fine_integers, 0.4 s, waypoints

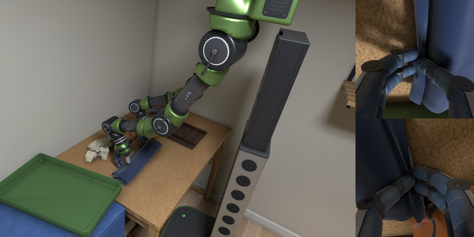R 480 -74 36, 4 0 -100, 99 -13 4, 0, tips 0 -8 146, 12 6 147, -12 6 147. L 484 154 35, 4 0 -100, -99 13 -4, 0, tips 0 9 145, 12 -4 147, -12 -4 147. Base. Camera -36 956 939, 25 -81 -52, -92 -37 13
47999,-7368,3577,23448,20502,438,0,0,-834,14612,1151,643,14704,-1152,641,14708,48404,15367,3474,-20504,23470,-437,0,0,905,14470,1152,-432,14718,-1151,-447,14656,0,0,0

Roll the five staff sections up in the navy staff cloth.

47814,-7435,3408,23219,20296,812,1821,0,-2078,14487,1151,2046,14622,-1152,2033,14639,48294,15411,3443,-20350,23287,-849,1879,0,2099,14505,1152,-2033,14608,-1151,-2042,14641,-12,4,2
